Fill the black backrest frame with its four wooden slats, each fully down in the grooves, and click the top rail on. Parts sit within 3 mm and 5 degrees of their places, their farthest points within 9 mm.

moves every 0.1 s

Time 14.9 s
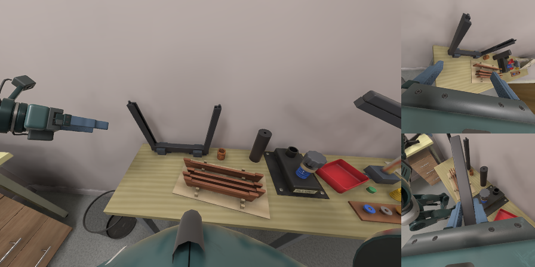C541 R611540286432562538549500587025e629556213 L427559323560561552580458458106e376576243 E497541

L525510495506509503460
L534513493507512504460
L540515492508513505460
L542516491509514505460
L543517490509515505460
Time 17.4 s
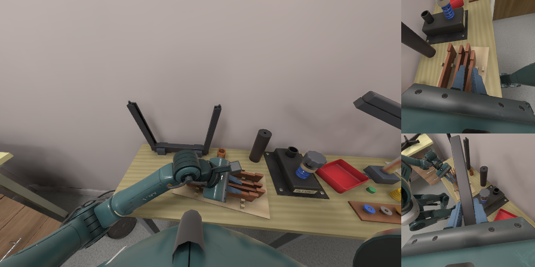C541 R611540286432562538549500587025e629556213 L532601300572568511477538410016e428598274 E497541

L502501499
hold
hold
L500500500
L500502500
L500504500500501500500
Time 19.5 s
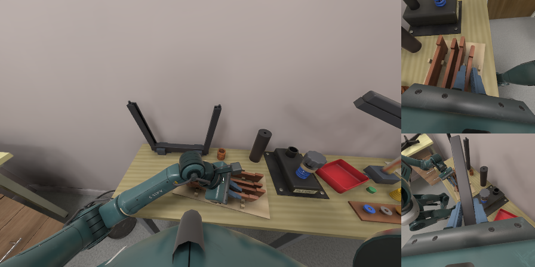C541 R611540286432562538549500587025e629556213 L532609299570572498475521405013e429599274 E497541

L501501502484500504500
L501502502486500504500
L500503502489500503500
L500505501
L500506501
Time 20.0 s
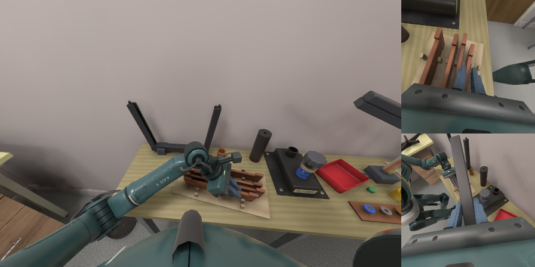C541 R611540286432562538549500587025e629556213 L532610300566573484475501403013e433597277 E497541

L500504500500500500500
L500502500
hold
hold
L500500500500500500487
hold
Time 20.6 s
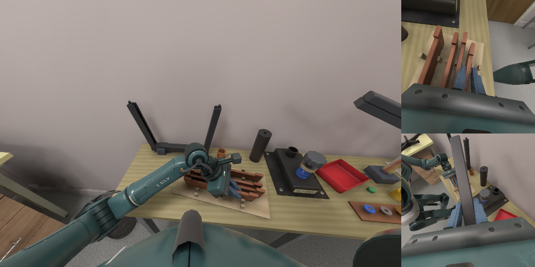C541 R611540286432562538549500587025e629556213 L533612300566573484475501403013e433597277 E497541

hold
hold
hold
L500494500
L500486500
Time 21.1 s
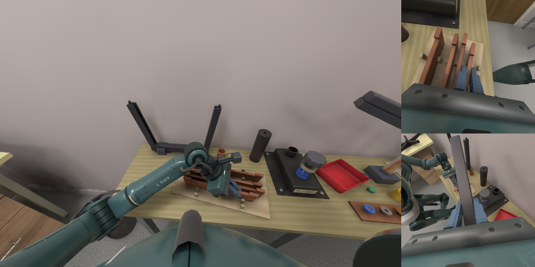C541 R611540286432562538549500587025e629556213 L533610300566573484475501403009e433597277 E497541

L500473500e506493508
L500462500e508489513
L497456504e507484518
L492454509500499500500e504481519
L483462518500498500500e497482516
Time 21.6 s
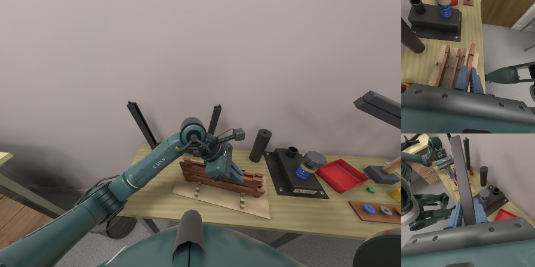C541 R611540286432562538549500587025e629556213 L530589302566573484476501403009e436590285 E497541

L474474528500497500500
L469485535499496500500
L467491538499496500500
L466494538500496500500
L465494538501496500500
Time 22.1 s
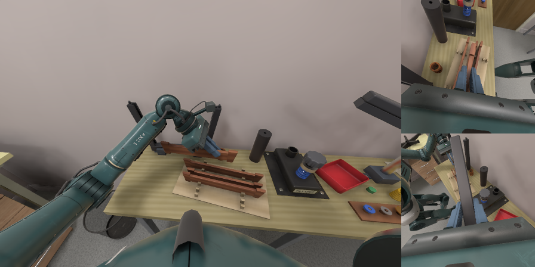C541 R611540286432562538549500587025e629556213 L514582320567573488482501402009e427583289 E497541

L466494537500496500500
L467494537500496501500e489489504
L468495536500496501500
L469495534500496500500
L475495528500496500500
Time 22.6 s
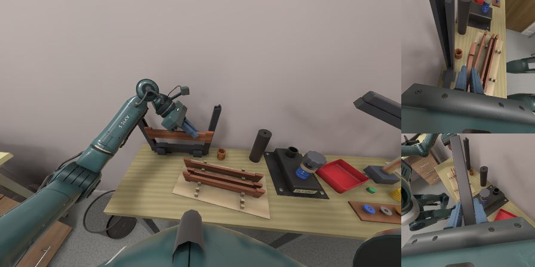C541 R611540286432562538549500587025e629556213 L497579339568573493489500401009e420577292 E497541

L482497520
L490498511
L496499504501499500500
L500500500
hold
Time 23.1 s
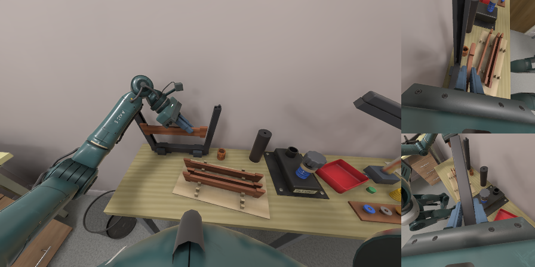C541 R611540286432562538549500587025e629556213 L492578345568574495492501400009e419574292 E497541

hold
hold
L501500508
L502502517
L503513522499501500500
L502523521
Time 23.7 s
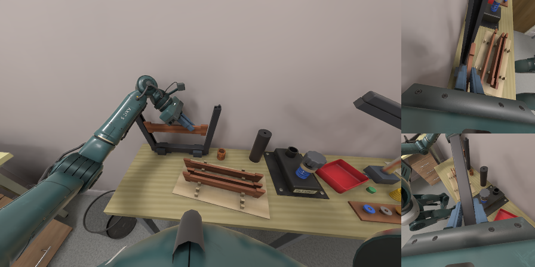C541 R611540286432562538549500587025e629556213 L493582352568573493490500400009e422572295 E497541

L501526513
L500524504
L500521500
L500519500
L500517500
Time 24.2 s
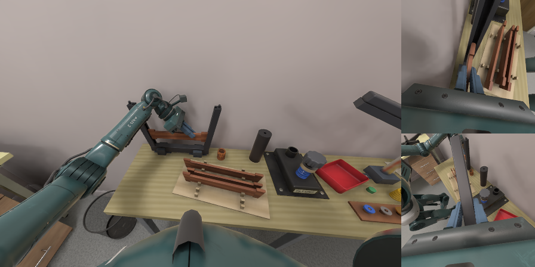C541 R611540286432562538549500587025e629556213 L493593355568573494491500400009e424575294 E497541

L500518499e503509496
L499517500
L500515500
L500512500
L500508500
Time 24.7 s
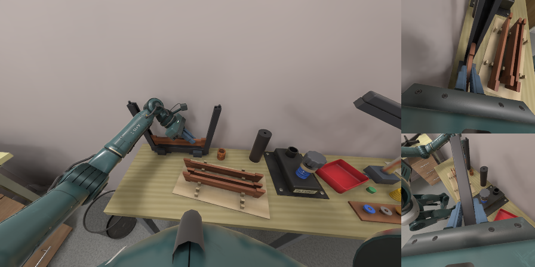C541 R611540286432562538549500587025e629556213 L493602354568573494491500400009e425579292 E497541

L500504500
hold
hold
L500500500
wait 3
L500500500500500500510
L500500500500500500507
hold
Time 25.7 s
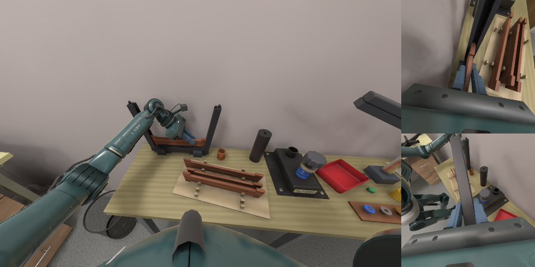C541 R611540286432562538549500587025e629556213 L493602354568573494491500400016e424579291 E497541

hold
L500497500
L500490500
L501481498
L504470492499501500500
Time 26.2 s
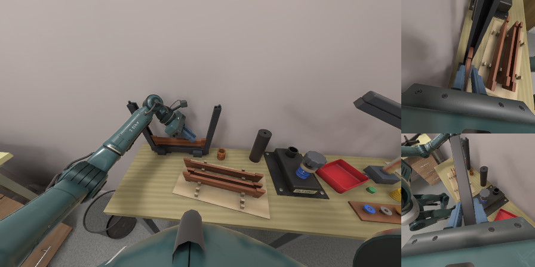C541 R611540286432562538549500587025e629556213 L493596354568573494491500400016e424577292 E497541

L508469482497501500500
L515483467495502501500
L522498456494503501500
L526506453493503501500e506519489
L530508457492504501500
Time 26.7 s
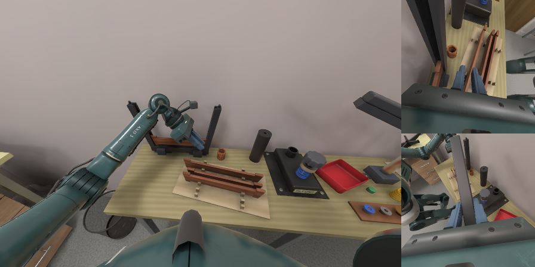C541 R611540286432562538549500587025e629556213 L504591334566573484487490401016e424581290 E497541

L536512463490504501500
L540515468489505501500
L542517471489505501500
L542516473490504501500
L541516475491504501500
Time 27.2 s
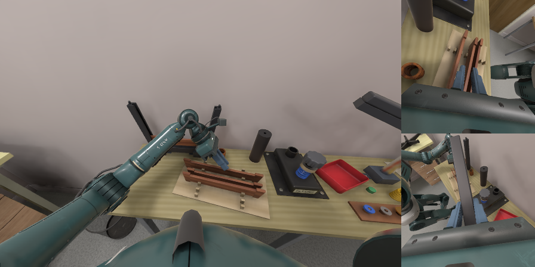C541 R611540286432562538549500587025e629556213 L526600317562570464479471407016e437586289 E497541

L536514478492504501500
L526510484494503501500
L515506490496501501500
L507503495
hold
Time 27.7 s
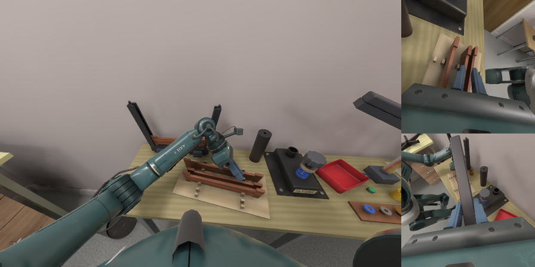C541 R611540286432562538549500587025e629556213 L536604311560567456476463410016e447586288 E497541

hold
hold
L499502501
L499504500
L500506500e502504497
L500506500
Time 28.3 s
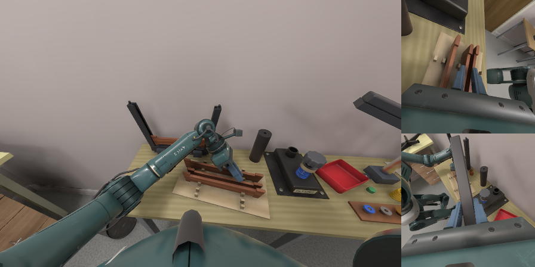C541 R611540286432562538549500587025e629556213 L536605311560567456476463410016e448587287 E497541

L500505500
L500506500
L500506500
L500505500
L500504501
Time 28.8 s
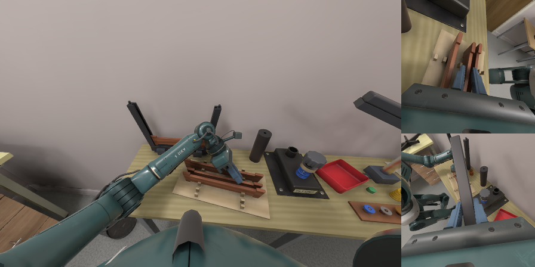C541 R611540286432562538549500587025e629556213 L536608311560567456476463410016e448588287 E497541

L500502502
L500501502503500499500
L500501501509500497500
L500502499514500496497
L500501499517500496500
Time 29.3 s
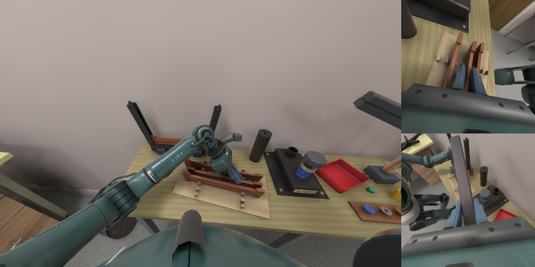C541 R611540286432562538549500587025e629556213 L536609311563571467475478406013e445590285 E497541

L500501499516500496500
L499502498515500496500
L499503498513500496500
L500505498508500498500
L500506499
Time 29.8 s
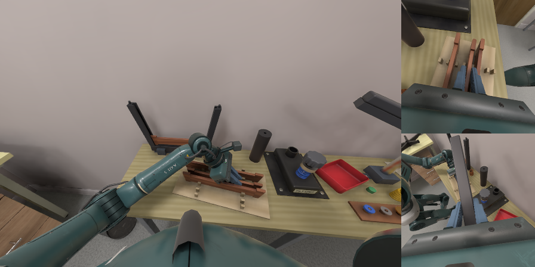C541 R611540286432562538549500587025e629556213 L536610310567572483475501403013e438594282 E497541

hold
L500502500
hold
hold
L500500500500500500487
hold
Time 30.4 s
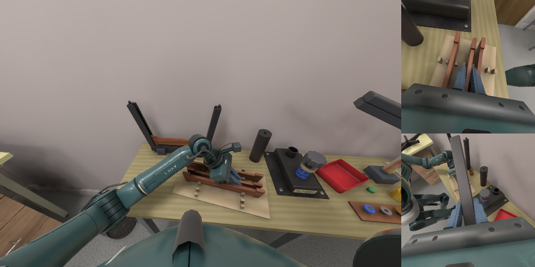C541 R611540286432562538549500587025e629556213 L535612310567572483475501403012e438594281 E497541

hold
hold
hold
L500495500e503500500
L500487500e503498502
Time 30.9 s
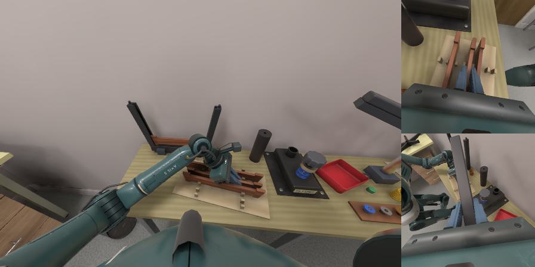C541 R611540286432562538549500587025e629556213 L535611310567572483475501403009e438594281 E497541

L500474500e503493508
L500462500e504487513
L497455502e504483516
L492453505e502481517
L484457512499499500500
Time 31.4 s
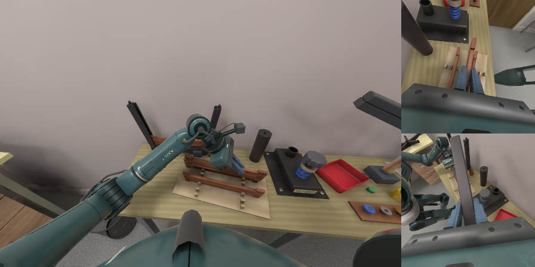C541 R611540286432562538549500587025e629556213 L534591311567573483475501403009e440587288 E497541

L474465520499497500500
L466474526500496500500
L463480529500496500500
L462483529500496500500
L462483529500496500500
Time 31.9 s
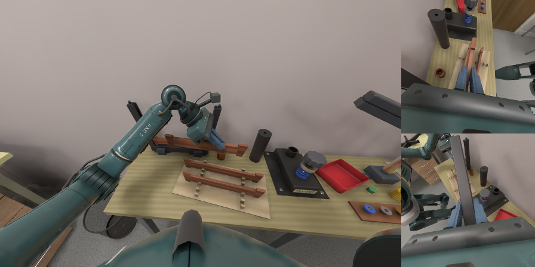C541 R611540286432562538549500587025e629556213 L518577323568572487481500402009e430579293 E497541

L462483529500496500500e484487504
L462483530500496500500e486486504
L463484529500496501500e486484505
L465485527500496501500
L471487522500497500500
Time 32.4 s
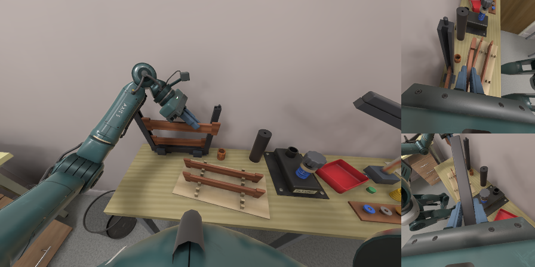C541 R611540286432562538549500587025e629556213 L496568340568573492489500401009e422571295 E497541

L479490516500498500500
L489495509
L496498503
hold
hold
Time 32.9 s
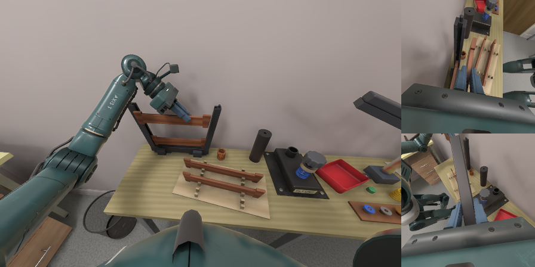C541 R611540286432562538549500587025e629556213 L490565345568573493490500400009e420568296 E497541

L500500502
L501500509
L502503516
L502513521500499500500
L502523521
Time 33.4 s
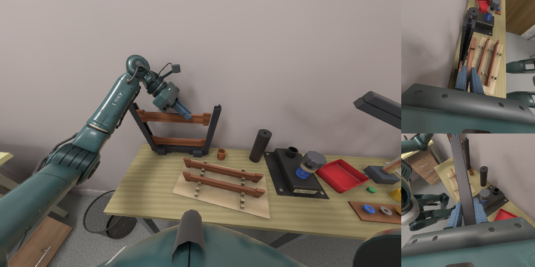C541 R611540286432562538549500587025e629556213 L491567351568573493491500400009e422566298 E497541

L501526513
L500524505
L500521500
L500518500
L500518500
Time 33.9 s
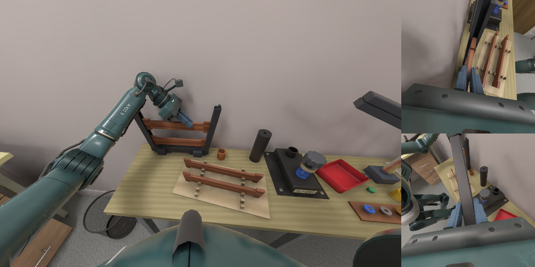C541 R611540286432562538549500587025e629556213 L491580354569573494491500400009e423570296 E497541

L500517500
L499517500e502510495
L499515500
L500512500
L501508500
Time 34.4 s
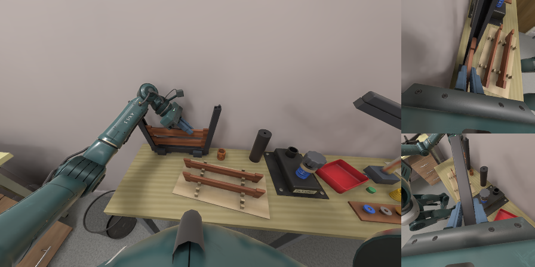C541 R611540286432562538549500587025e629556213 L491588355569573494491500400009e423574294 E497541

L500504500
hold
L500502500
hold
L500500500
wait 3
L500500500500500500512
hold
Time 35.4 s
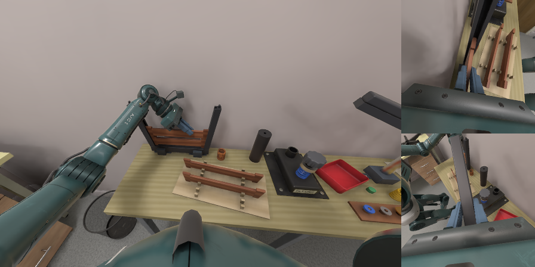C541 R611540286432562538549500587025e629556213 L491589355569573494491500400014e423574294 E497541

hold
hold
hold
L500494500
L500486499
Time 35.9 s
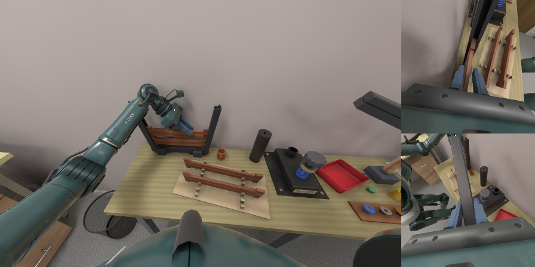C541 R611540286432562538549500587025e629556213 L491587354569573494491500400021e423574294 E497541

L502475496
L504466490
L510475476500501499500
L517491462500502498500
L521504454499503497500e498525485
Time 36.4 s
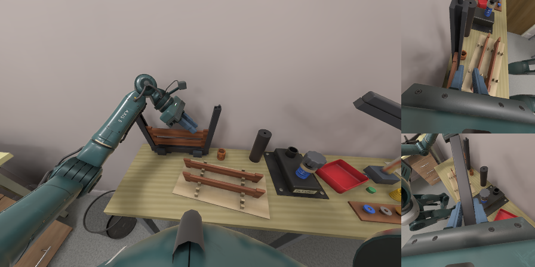C541 R611540286432562538549500587025e629556213 L496577342570571493489500401021e421574293 E497541

L524508454499503497500e501526484
L528514460499504497500e506524485
L533520465499504496500
L536524469499504496500
L535526471500504497500
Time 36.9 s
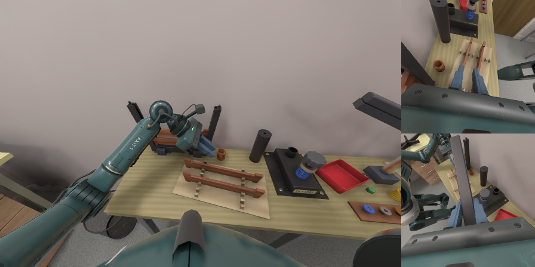C541 R611540286432562538549500587025e628556213 L513587322573567487483500401021e425587285 E497541

L535526472500504496500
L535525473499504496500
L534525473499504497500
L532524474500504497500
L525519480500503497500
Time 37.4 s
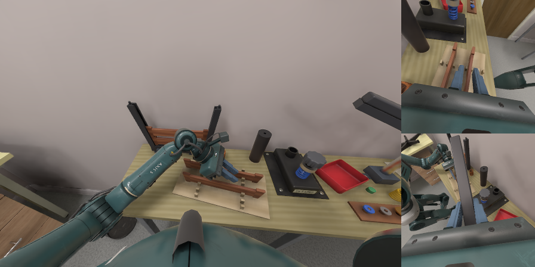C541 R611540286432562538549500587025e628556213 L531600307576562481476501403021e433596278 E497541

L517512486e511510491
L509506493500501499500
hold
L500500500
hold
L500501500
L500505500
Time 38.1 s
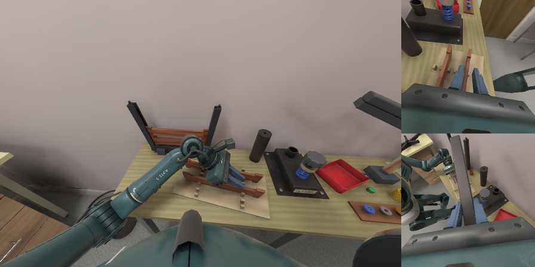C541 R611540286432562538549500587025e629556213 L535602305577561480475501403021e436599276 E497541

L499511500
L499515500
L500516500
L500515500
L500513500
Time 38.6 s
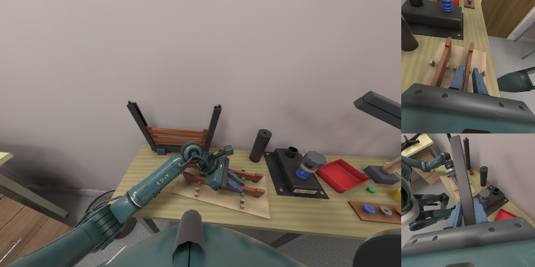C541 R611540286432562538549500587025e629556213 L535609305577561480475501403021e436601273 E497541

L500508500
L500503500
hold
L500500500500499500479
hold
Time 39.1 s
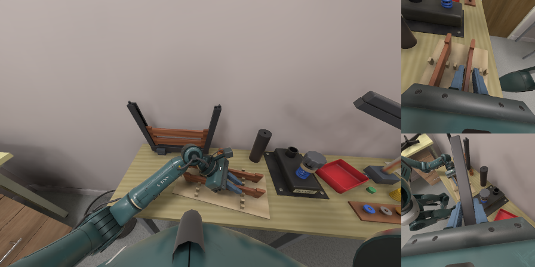C541 R611540286432562538549500587025e629556213 L535611305577561481475501403021e435601272 E497541

hold
hold
hold
L500493500
L500483500
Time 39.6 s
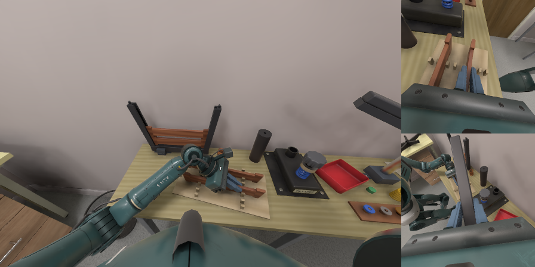C541 R611540286432562538549500587025e629556213 L535611305577561481475501403009e435601273 E497541

L500468501
L499456501e507488516
L495449504
L490449509
L480455518499498500500
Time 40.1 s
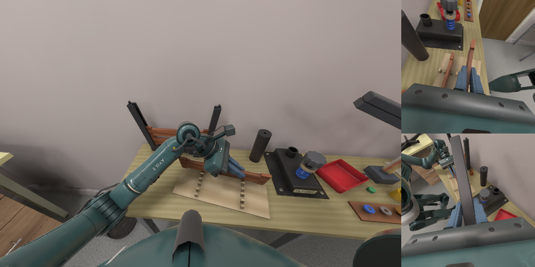C541 R611540286432562538549500587025e629556213 L532588307577561481475501403009e437594282 E497541

L472462526499497500500
L467468531500496500500
L465472532500496500500e487483512
L464473533500496500500
L465473533500496500500
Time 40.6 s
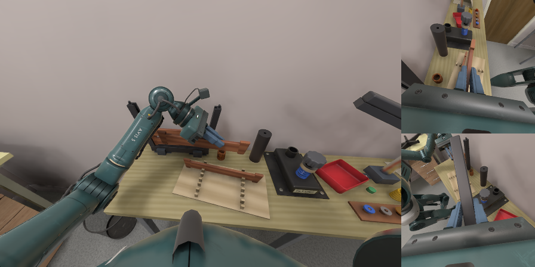C541 R611540286432562538549500587025e629556213 L515570323578561486482500402009e430584289 E497541

L465473533500496500500
L465472533500496500500
L465473531501496501500
L467475529501496501500
L474480524500497500500
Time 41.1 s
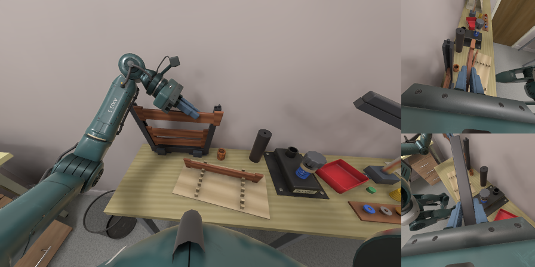C541 R611540286432562538549500587025e629556213 L498557338579561491489501401009e422570296 E497541

L482486517
L490493509500499500500
L497498503
hold
hold
L500500500
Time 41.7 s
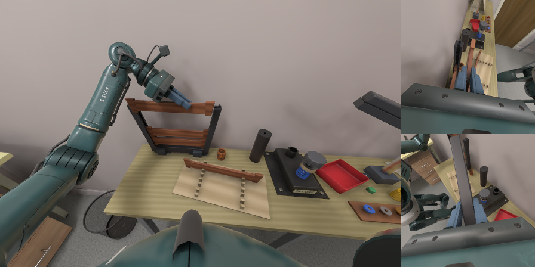C541 R611540286432562538549500587025e629556213 L491552345579561493491500400009e421566297 E497541

hold
L500500503
L501500511
L502505518
L502516522
L502525519e509505500
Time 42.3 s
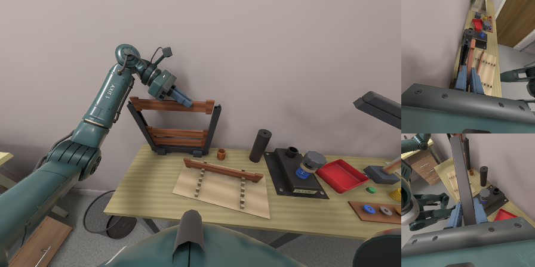C541 R611540286432562538549500587025e629556213 L492555352579561493491500400009e423564299 E497541

L501526511
L500523503
L500520500
L500518500
L499518500
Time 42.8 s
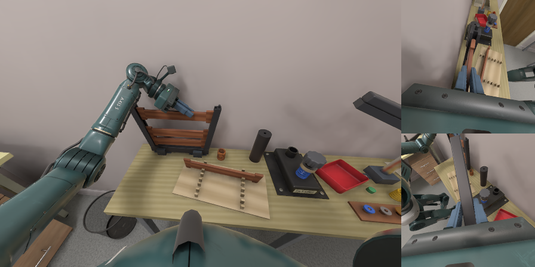C541 R611540286432562538549500587025e629556213 L492567354579561493491500400009e424569297 E497541

L499517500
L500517500
L500515500
L500511500
L500507500
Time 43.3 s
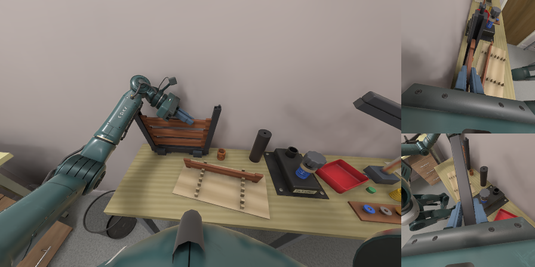C541 R611540286432562538549500587025e629556213 L492576354579561493491500400009e424573294 E497541

hold
hold
L500502500500500500512
hold
hold
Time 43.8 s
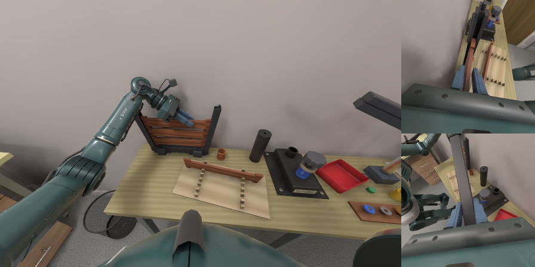C541 R611540286432562538549500587025e629556213 L492577354579561493491501400021e424574294 E497541

hold
hold
L500493500
L500484499
L502473496
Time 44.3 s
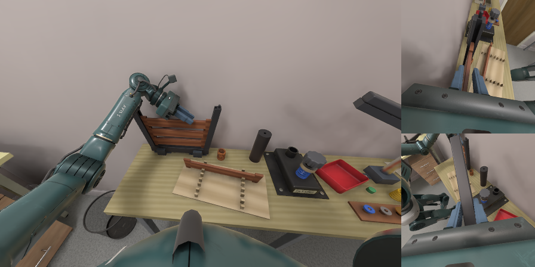C541 R611540286432562538549500587025e629556213 L492572354579561493491501400021e424572295 E497541

L505466490
L511475477500502500500e502501500
L518492463500504500500e502515493
L523505456500504500500e502523489
L525510457500504500500e503523488
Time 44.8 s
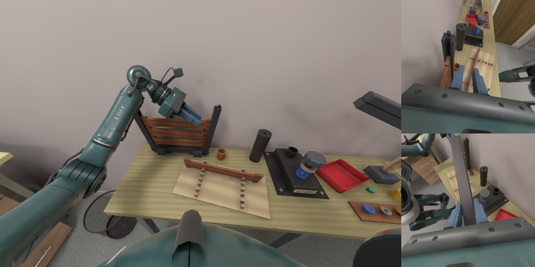C541 R611540286432562538549500587025e629556213 L499564340579561490487501401021e424575294 E497541

L528520466500504500500
L530530478499504500500
L531537485499504500500
L532539488500503500500
L531540489500503500500
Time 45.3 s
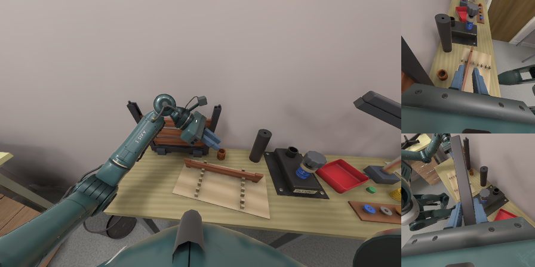C541 R611540286432562538549500587025e629556213 L517583327578561485480500402021e430586288 E497541

L531539489500503500500e519517488
L530538490500503500500
L528535490501503500500
L522528492501502500500
L515519494500501500500
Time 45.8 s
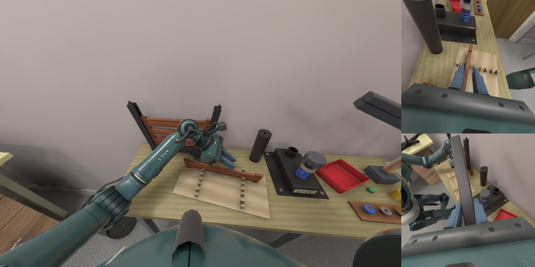C541 R611540286432562538549500587025e629556213 L532600322577561481475501403021e439593283 E497541

L508510497
hold
L500501500
hold
hold
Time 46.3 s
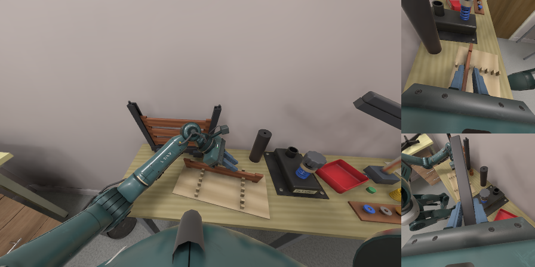C541 R611540286432562538549500587025e629556213 L533602321577561481475501403021e440593282 E497541

L500504500
L500510500
L499515500
L499516501
L500515500500501500500
